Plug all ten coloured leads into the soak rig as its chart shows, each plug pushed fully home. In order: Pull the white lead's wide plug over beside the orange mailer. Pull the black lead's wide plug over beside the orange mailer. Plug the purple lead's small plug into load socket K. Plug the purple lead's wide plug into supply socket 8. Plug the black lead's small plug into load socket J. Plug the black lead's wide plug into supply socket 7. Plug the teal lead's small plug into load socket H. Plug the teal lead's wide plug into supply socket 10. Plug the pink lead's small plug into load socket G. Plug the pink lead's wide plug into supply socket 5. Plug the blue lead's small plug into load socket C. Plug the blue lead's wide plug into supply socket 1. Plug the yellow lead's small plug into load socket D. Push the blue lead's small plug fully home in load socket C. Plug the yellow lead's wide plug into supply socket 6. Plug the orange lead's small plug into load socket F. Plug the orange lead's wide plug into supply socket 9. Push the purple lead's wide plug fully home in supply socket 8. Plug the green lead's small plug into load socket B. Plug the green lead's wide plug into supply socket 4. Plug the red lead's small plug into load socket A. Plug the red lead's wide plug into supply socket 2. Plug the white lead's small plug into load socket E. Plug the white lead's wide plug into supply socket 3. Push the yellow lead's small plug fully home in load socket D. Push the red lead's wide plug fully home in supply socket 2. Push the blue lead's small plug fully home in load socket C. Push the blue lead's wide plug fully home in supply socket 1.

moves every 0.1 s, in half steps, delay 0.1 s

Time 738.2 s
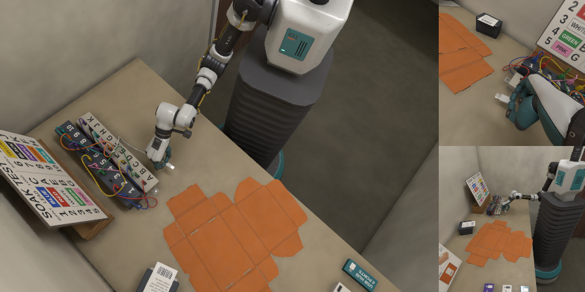C566 R477792357520597486443500418000t518539606i519553608m506544566r490542559l478540554e523754452

R496474500500488512500
R488450500498478522500
R485430502497470531500
R486430503497468531500
R487436501497468531500
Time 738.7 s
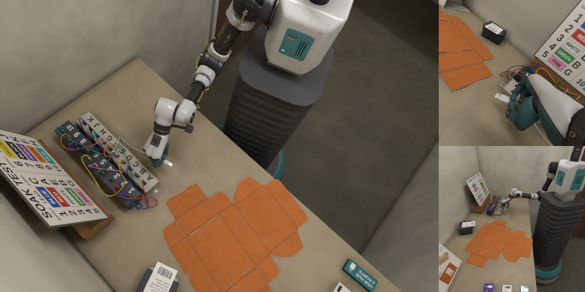C566 R475784357508599487455492411000t518539606i519553608m506544566r490542559l478540554e520753454

R487444501498468529500
R487452499498468529500
R487456499498468529500
R486464496499468528500
R484470495499468528500
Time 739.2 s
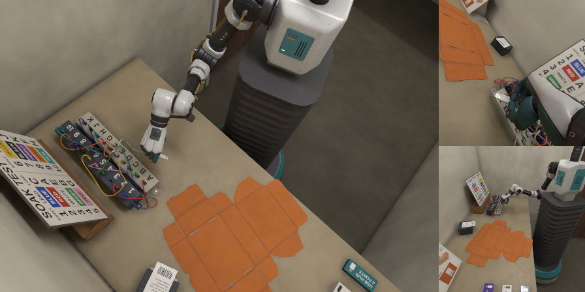C566 R470772357487598484483482403000t518539606i519553608m506544566r490542559l478540554e514751457

R481474493499466528500
R481476493498466529500
R479478492498468529500
R478480490496468528500i500497499
R476482489496468528500
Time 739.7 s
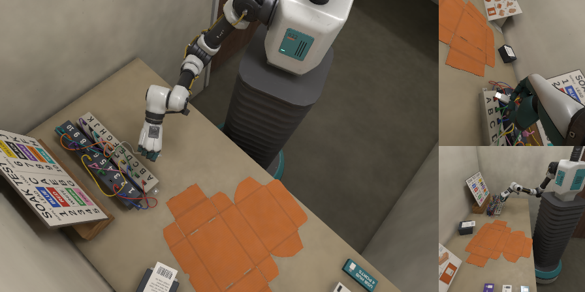C566 R465767356470593478514481403000t518539606i519553608m506544566r490542559l478540554e507748459

R473484490495468530500
R470484491497470531500
R467484488497470531500i501497498
R464484486497470531500
R459486486496470533500
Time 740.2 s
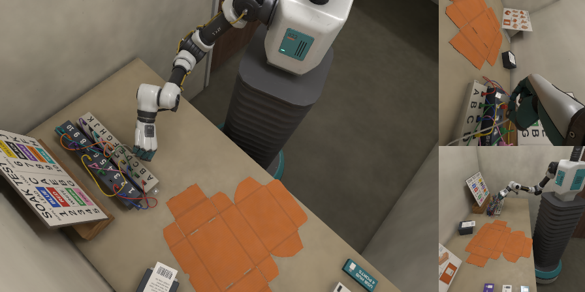C566 R457763353456583466542485410000t518539606i519553608m506544566r490542559l478540554e500743460

R453486484496472533500t500504498
R448490481496472533500t500503499
R441496477496474533500
R436500474494474532500
R433510467496476528500
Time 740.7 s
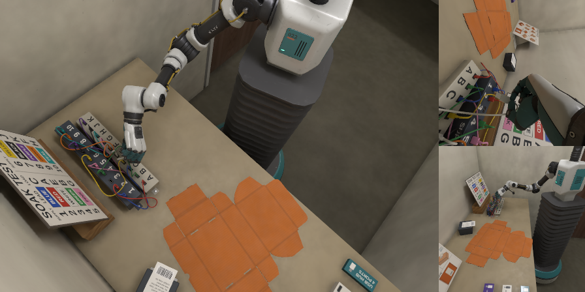C566 R444761348445568452563496422000t518539606i519553608m506544566r490542559l478540554e493739457

R436516462497478524500
R445524456496480521500
R452530456495482518500
R466542460496486514500t500504498i500496498m500500499l501500499
R477552466496490510500r500500499
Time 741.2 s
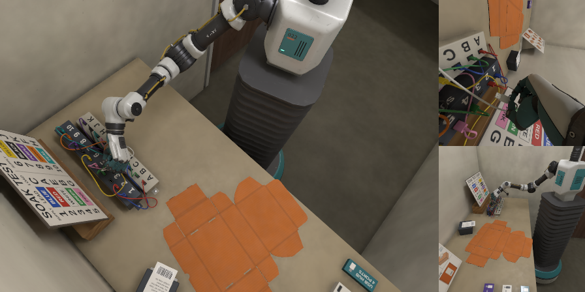C566 R430767338443557440575506434000t518539606i519553608m506544566r490542559l478540554e490736444

R489554476
R495544485
R502526494m500500501l500500501
hold
Rt501503499i501497499r500500501
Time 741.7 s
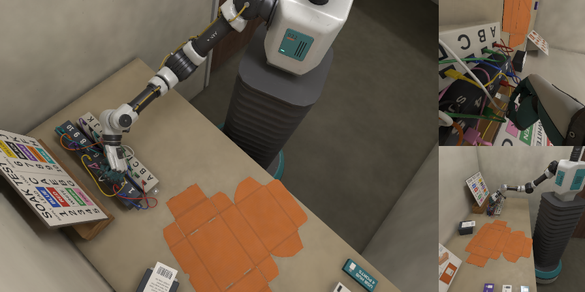C566 R427777333443554438577507436000t517539606i519553608m506544566r490542558l479540553e491734433

hold
R503496502
Ri500497498
hold
hold
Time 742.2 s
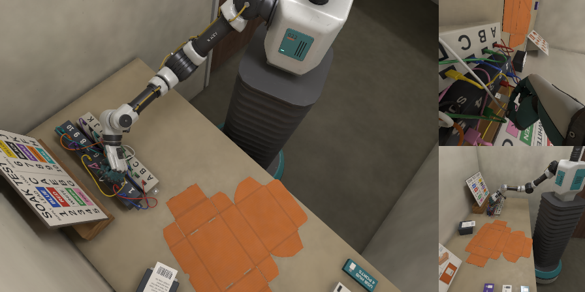C566 R427777333443554438577507436000t518539607i519553608m506544566r490542559l478540554e491734433

hold
R503494502
hold
R502494504
hold
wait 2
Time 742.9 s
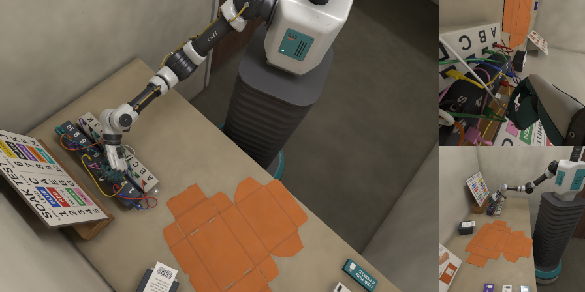C566 R427777334443554438577507436000t518539607i519553608m507544566r490542559l478540554e491734433

R506500499495510508500
R508504498489518517500
R511506498490518515500
R506502499t501504498i501496498
R502502497m500500499r500500499l500500499
R500504496t500503498
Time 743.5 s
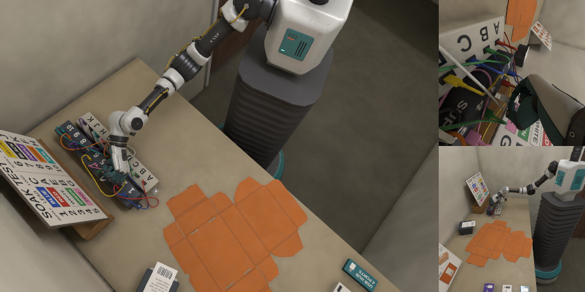C566 R428778333434547441570509429000t518539607i519553608m507544566r490542559l478540554e495739436

Ri500497498
Rm500500501l501500500
Rr500500501l501500501
hold
hold
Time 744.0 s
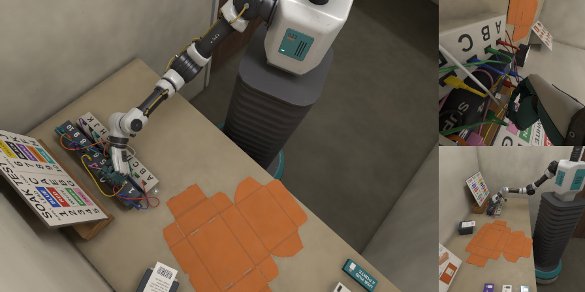C566 R427779333434547441570510429000t517538607i519553608m507544566r490542559l479540553e496738435

R502496497499502502500
R502496494499504502500
R502496494
R502496494
R504498498496500502500
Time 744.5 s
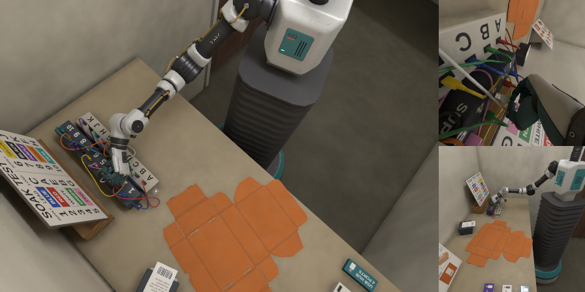C566 R427779332433546442569510428000t517538607i519552608m507544567r490542559l479540554e496739434

R503498499495500504500t501504498i501496498
R503498502t501505498m500500499r500500499l500500499
hold
hold
R503498499
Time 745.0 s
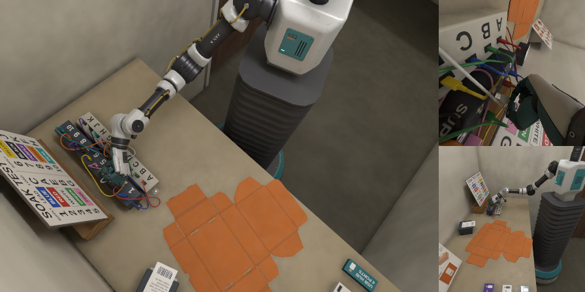C566 R427779332432543441569509428000t518539607i519552608m507544566r490542559l478540553e496739434

Rm500500501l500500501
Rt501506497i501495497
Rt501505497i501496497
R503498499498498503500
R503500502495496504500t501506497i501494497m500501498r500501499l501501499
R504502505490496508500t501507496i501494496l501501498
R506502509485496512500
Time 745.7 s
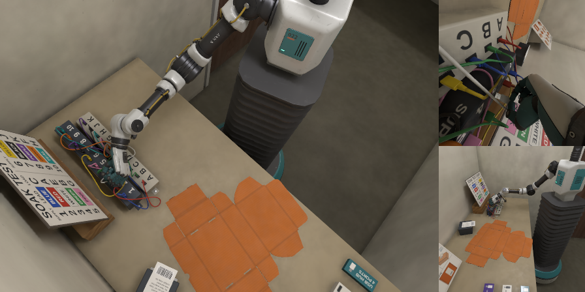C566 R427779332432542440569509428000t518539607i520552608m507544566r490542558l478540554e496739435

R508502510485496512500m500500498r500501498l500501498
R506502509490498508500
hold
hold
hold
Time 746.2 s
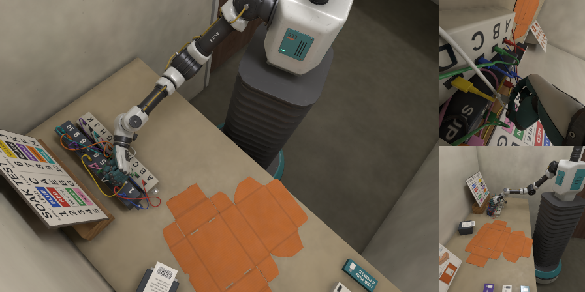C566 R428779333431532435570507429000t518539606i520552608m507545563r490543556l478542551e496739438

R504500505498500496500
R505500508495500492500
R505502510495506490500
R506502513496512488500
R506504513495514490500
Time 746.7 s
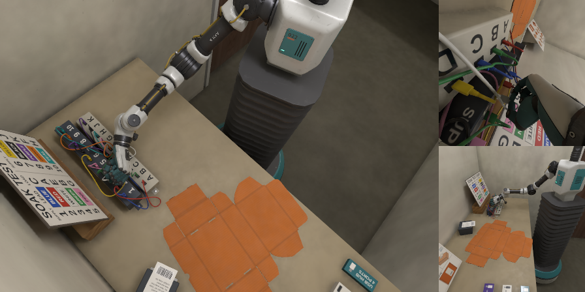C566 R428779333432533435570503428000t517539606i520552608m507545563r490543556l478542551e495739439

R505502510495512492500
R503504507
R502502504499504497500
hold
hold
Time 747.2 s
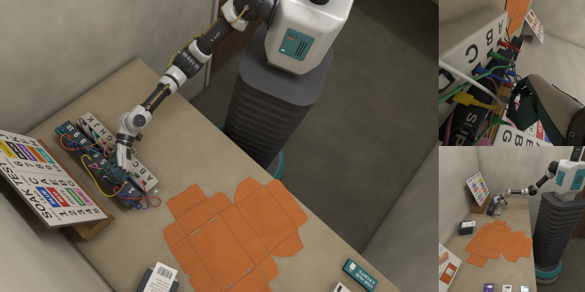C566 R428780335429535439564497423000t517539606i520553608m507545563r490543556l478542551e497741441

hold
R502510504t502510494i501491494
R502518504t502511493i501489493
R502522504
R502524504
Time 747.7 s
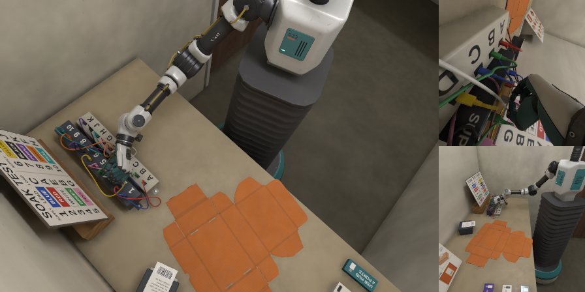C566 R428781335429534439564496423000t517539606i519553608m507545563r490543556l478542551e497741441

R501528506
R500530507
R500526507
R503528507
R503530507
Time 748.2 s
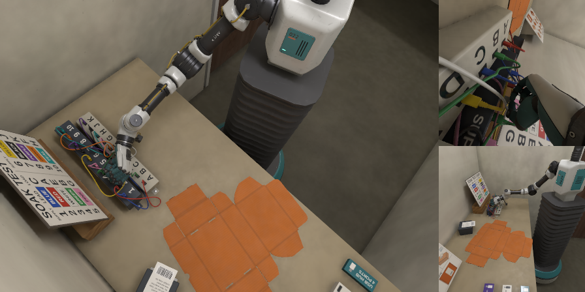C566 R428782335428534439564496423000t517539606i520553608m507545563r490543556l478542551e496740440

hold
hold
hold
R503522507503498499500
R502514504502498501500
R502506504
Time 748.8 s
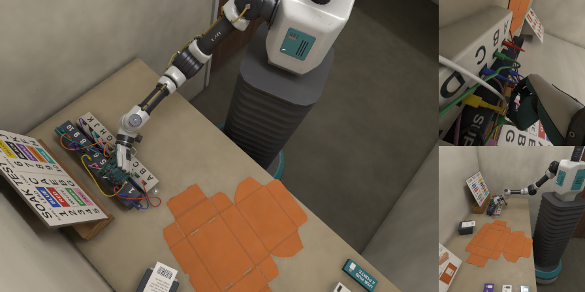C566 R428782335429534438564496424000t517539606i520553608m507545563r490543556l478542551e496740439

R502500501500500500500t502511494
R502498501t502508495i501493495m500500502r499499502l500499501
R503496499t501501498i499500498m500499507r500496504l501499502
R504496500t501497500i499505500m500499509r500498508l501498507
R508492503t500496500i498506500m500500506r500499507l501498506
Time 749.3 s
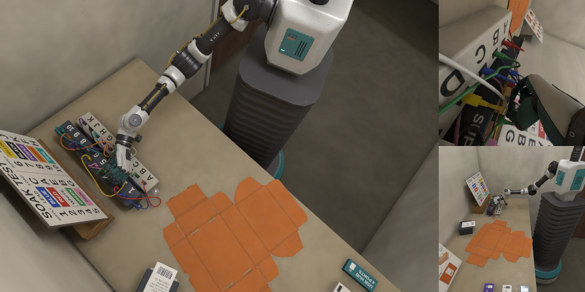C566 R428782335429534438564495424000t517539606i520554607m507544567r490540559l479541553e496740441

R513486506t500496501m500500505r500500505l500499505
R516478508l500499502
R519470512r500500502l500500502
R521464516t500494500i499506500r500500501
R521466516503502499500t500492501i499507500l500500501
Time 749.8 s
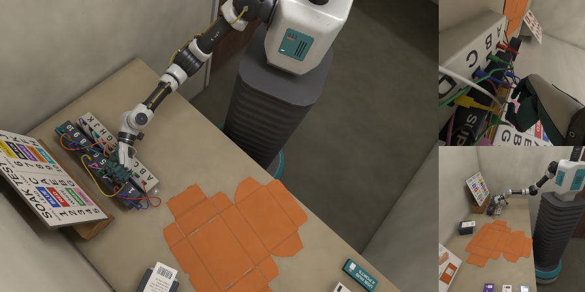C566 R430778337429534438564496424002t517535606i518559608m507543574r490540566l479539559e497742444

R522470514506506499500
R520470513506510499500t500497500
R518466516504512498500
R515468524504514498500
R512472534504516498500
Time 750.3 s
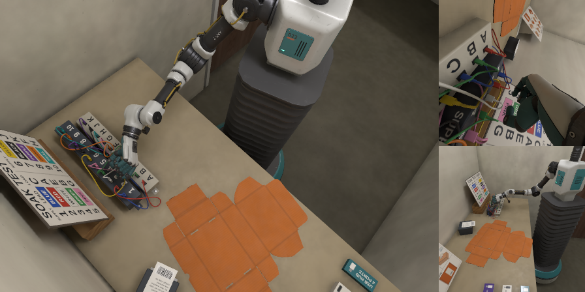C566 R434772341426537444560497420012t517528606i517566608m507543574r490540566l479539560e501745450

R506480546505518496500
R498486558507520497500
R494496572509520496500
R492502580512520496500
R493504581512522496500
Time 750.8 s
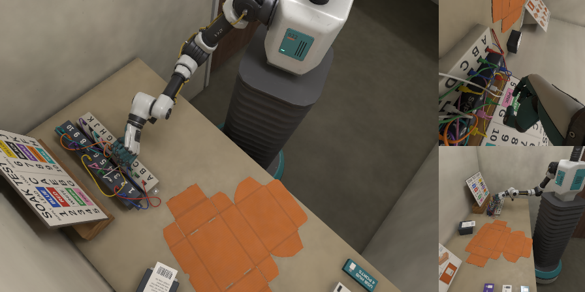C566 R434769354420542457548501412012t517528606i517566608m507543574r490540566l479539560e504746460

R496500578509522496500
R502494572507520500500
R505490570506520499500
R511484564503518499500
R515482559500518500500
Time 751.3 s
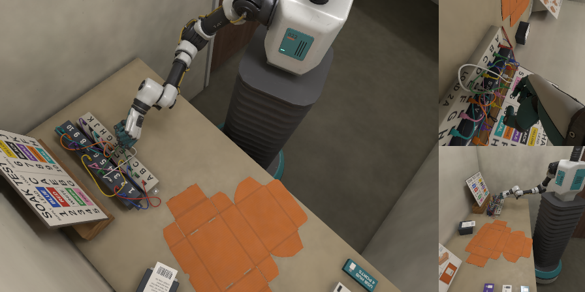C566 R433769373416547473533506406012t517528606i517566608m507543574r490540566l479539560e502741476

R520480551498516503500
R524478544496514502500
R531474537493510503500
R536474533492508502500
R544474528489506502500
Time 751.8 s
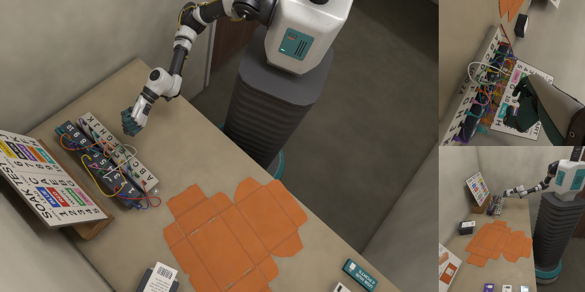C566 R438764384413545481523503403012t517528606i517566608m507543574r490540566l479539560e500733489

R545476522488502500500
R533484512491500499500
R515492502
hold
hold
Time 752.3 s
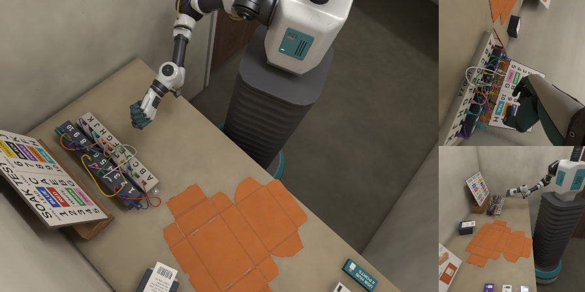C566 R445761388412543480521497402012t517528606i517566608m507543574r490540566l479539560e497725497

hold
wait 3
R502498494
R501500491
hold
hold
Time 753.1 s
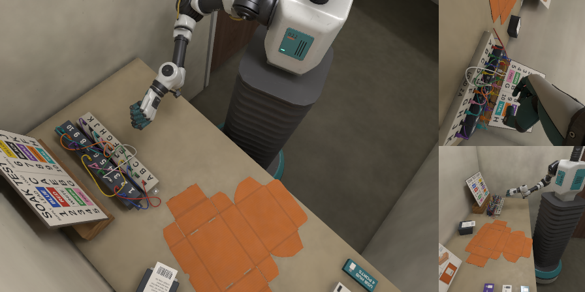C566 R445761388412544480521497402012t517528606i517566608m507543574r490540566l479539560e498726497

hold
R495514492507496497500t500505500i500495500
R491530487512492493500
R488540481514486490500
R493538477511484490500i500496500
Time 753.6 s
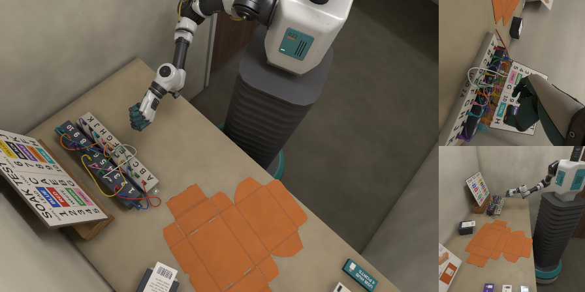C566 R444764387413546479523500403008t517531606i518563608m507543574r490540566l479539560e499728495

R497534475506482490500t500501500
R502532471503482492500t500501500i500497500
R504528467498480492500t500503500
R506526464497480493500t501501499i501497499l500500499
R509520460493480496500t500502500i500499500l501500500
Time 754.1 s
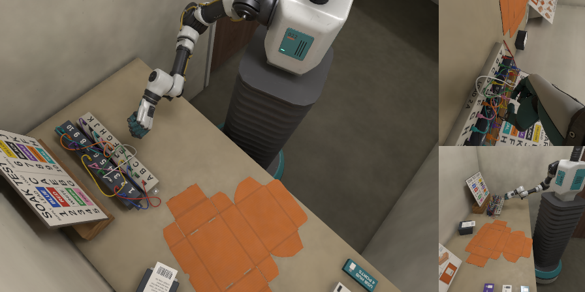C566 R443772381421553470536502407003t517534606i518559608m507543574r490540566l479539560e502735489

R511516457490480496500t500502498i500497498m500500499r500500499l500500499
R511514457487482499500t500501500i500501500m499500500r499500500l501500500
R506512457487486499500r499500500
R500516460486488500500t500499501m500500501r500500501l500500501
R494520461488490500500
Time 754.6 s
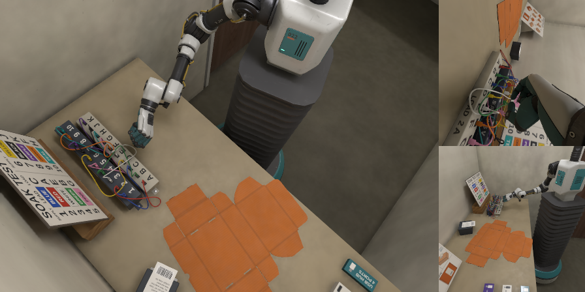C566 R445777371427551455550494413000t518536606i519558607m506543574r490540566l479539559e505740482

R487530465493494500500
R480534468
R478534472497498501500
R482528477
R489516484
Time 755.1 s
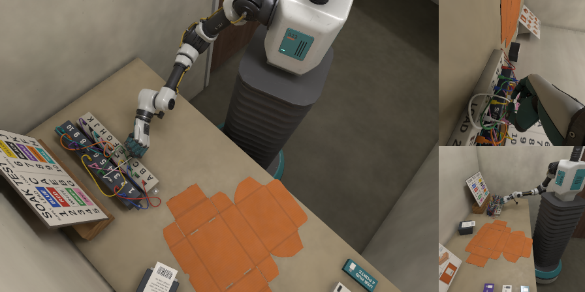C566 R441784363429548448553489416001t518535606i519558607m507543574r490540567l479539560e504743473

R497504493
hold
hold
hold
hold
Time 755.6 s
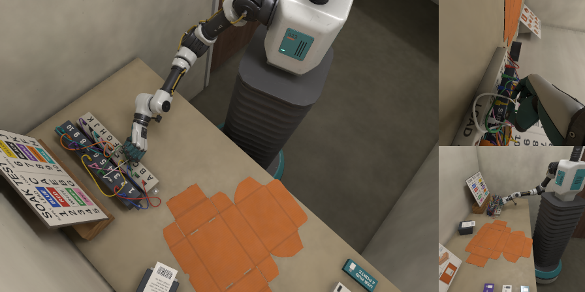C566 R440787361430548448554488417001t518535606i519558607m507543574r490540567l479539560e503744470

R502496501
R503496502
hold
hold
hold
R493506493
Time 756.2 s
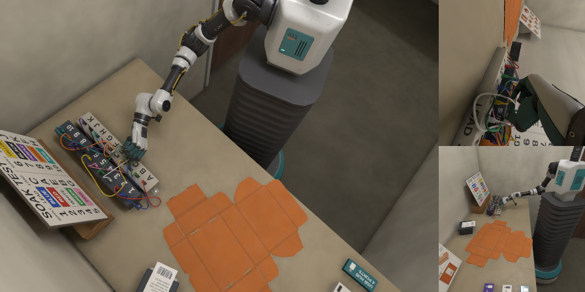C566 R440787361430548448554488417001t518535606i519558607m507543574r490540567l479539560e503743470

R484514485
R479518482
R482518484
R487512487
R492506490
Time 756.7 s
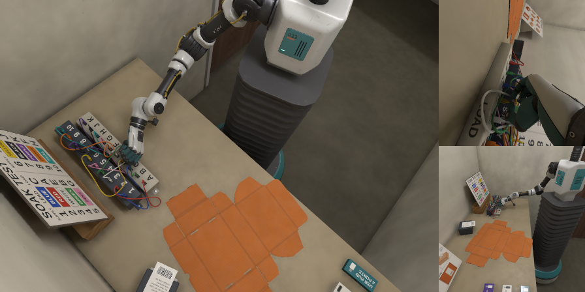C566 R436791358430548448554488417001t518535606i519558607m507543574r490540567l479539560e502744465

R496502495
hold
hold
hold
R501498498500502500500i499500501
R501500498t500505500i500496500
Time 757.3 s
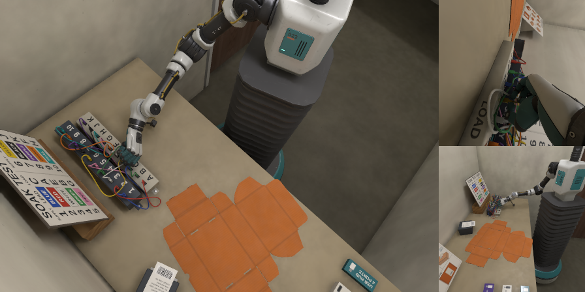C566 R435792358430548448554488417001t518535606i519558607m507543574r490540567l479539560e501743463

Ri500495500
R504498498500500500500t500499500i501495500
Rt500499499i500499499
Rt501504497i501496497m500500499r500500498l500500499
Rt501508496i501494496m500500497r500500497l501500497
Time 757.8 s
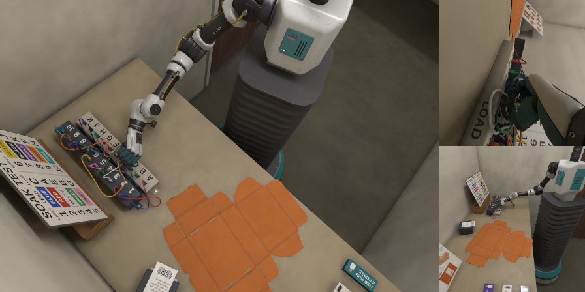C566 R435792358429548448553488416000t517535607i519555608m507543574r490540567l479539560e501744463

Rt502510495i502492496
R503496499m500500497r500500497
Rm500500497r500500497l501500497
Rt501510495i500493496m500500497
Rm500500497r500500497
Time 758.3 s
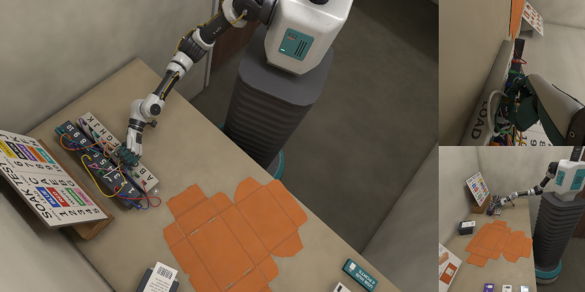C566 R435792358429548448553488416000t518536607i521554607m507544570r490540563l479539557e501744463

Rm500500497r500500497l500500498
hold
Rm500500497r500501497l500500498
R504498498
R503504499m500500497l500501498
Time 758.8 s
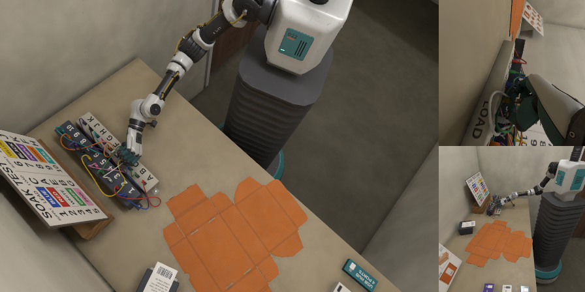C566 R435792358429548448553488416000t517536607i519554607m507544566r490540559l479539553e501744463

R502508501
R503514502m500501498r499501499
R502518504
R504522505r500501499l500501499
R503524507
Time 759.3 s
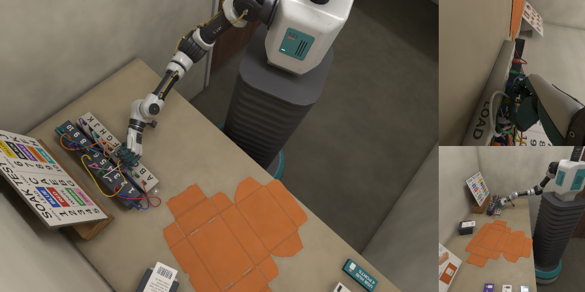C566 R435792358429547447554487416000t516536607i519554607m507544563r490541557l479540551e501743462

R503526507
R503528507r499502499l500501500
hold
hold
hold
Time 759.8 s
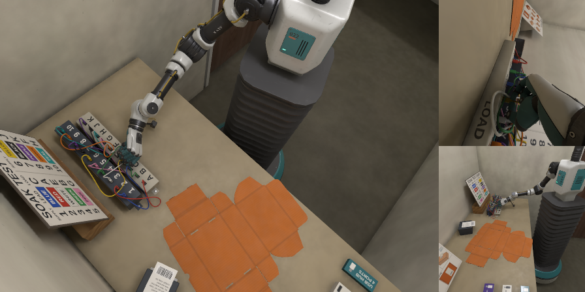C566 R434793358429546447554487417000t516537606i519555606m507545563r490543556l478542551e500743462

R505520503
R503514502
R504506500
R504500498
R504498498
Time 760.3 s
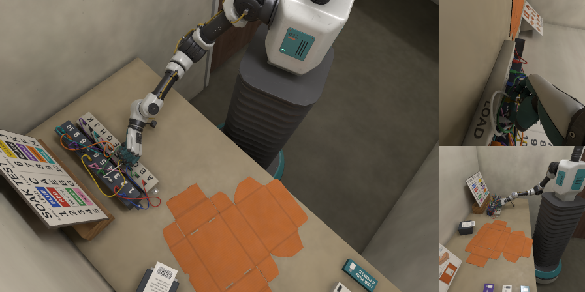C566 R434793358430548448553487416000t516537607i519555606m507545563r489543556l478542551e500743462

R504494498
hold
R504494498
hold
hold
hold
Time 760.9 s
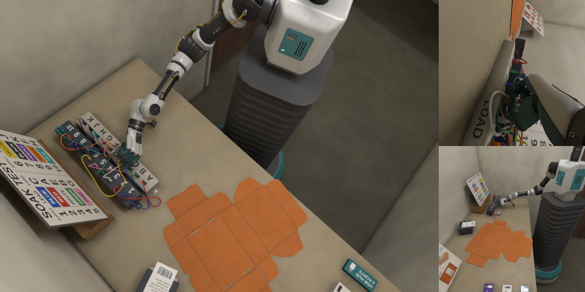C566 R434792358429548448553488416000t517536607i519554607m507545563r489543556l478542551e501744463

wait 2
R504492498
R504490498
R504488498
R502488497
R504488498
hold
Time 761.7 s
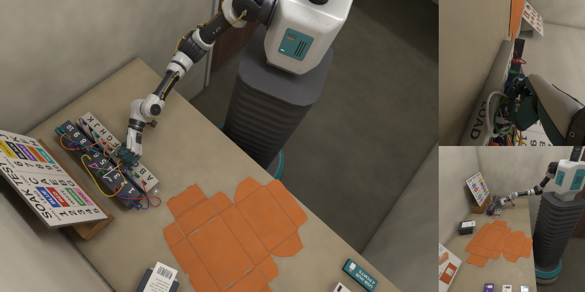C566 R435792357429548448553488416000t517538607i519552606m507545563r489543556l478542551e501744463

hold
hold
hold
R503496499
R503502502
R503508502
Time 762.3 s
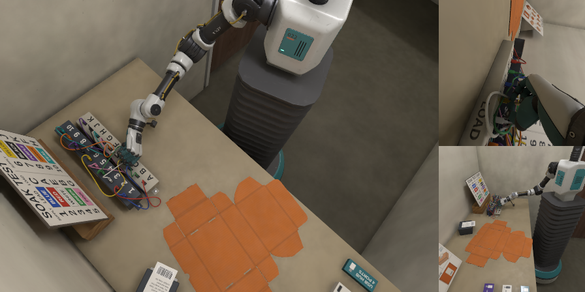C566 R435792357429548448553488416000t517537607i519552606m507545563r489543556l478542551e501744463

R504514505
R504518505
R505522508
hold
R503520507
